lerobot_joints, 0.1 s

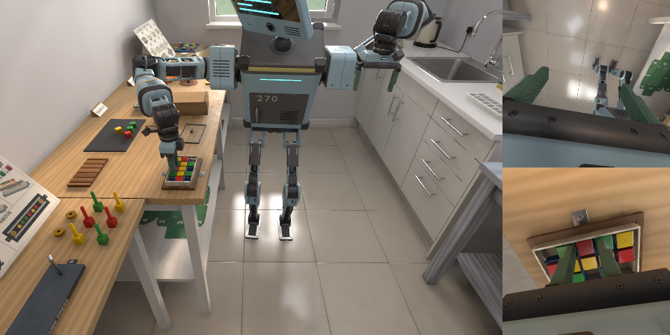R joints -44 118 64 100 -84 80 -58, 499 -387 42, -2 -2 -100, -100 -6 2, 34. L joints 30 129 27 121 -43 90 -140, 332 320 299, 0 0 -100, 0 -100 0, 110. Torso joints 393. Base. Camera 1331 -51 675, -80 -5 -60, -6 100 1
{"right_j1.pos": -44.1, "right_j2.pos": 117.8, "right_j3.pos": 63.8, "right_j4.pos": 100.3, "right_j5.pos": -83.9, "right_j6.pos": 80.3, "right_j7.pos": -58.0, "right_grip.pos": 31, "left_j1.pos": 30.2, "left_j2.pos": 128.9, "left_j3.pos": 26.6, "left_j4.pos": 121.4, "left_j5.pos": -42.6, "left_j6.pos": 90.1, "left_j7.pos": -139.8, "left_grip.pos": 100, "t1.pos": 393.3, "forward.pos": 0.0, "left.pos": 0.0, "turn_left.pos": 0.0}

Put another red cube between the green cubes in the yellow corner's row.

{"right_j1.pos": -44.3, "right_j2.pos": 117.3, "right_j3.pos": 65.8, "right_j4.pos": 100.5, "right_j5.pos": -83.8, "right_j6.pos": 82.4, "right_j7.pos": -58.1, "right_grip.pos": 36, "left_j1.pos": 30.2, "left_j2.pos": 128.8, "left_j3.pos": 26.5, "left_j4.pos": 121.6, "left_j5.pos": -42.7, "left_j6.pos": 89.9, "left_j7.pos": -139.7, "left_grip.pos": 100, "t1.pos": 394.4, "forward.pos": 0.3, "left.pos": -0.1, "turn_left.pos": 0.0}
